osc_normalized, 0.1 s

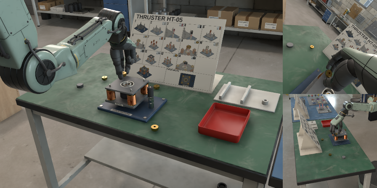R 575 206 113, 1 0 -100, 85 53 0, 30, tips 20 31 149, 30 81 150, 8 80 149, -13 49 79. Base. Camera -84 -589 565, 61 64 -47, 71 -71 -5

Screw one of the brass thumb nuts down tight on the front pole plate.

[0.002, -0.001, -0.003, 0.000, 0.004, 0.182, 0.48, 0.000, 0.000, 0.000, 0.000, 0.000, 0.000, 0.000, 0.000, 0.000, 0.000, 0.000, 0.000, 0.000, 0.000, 0.000]
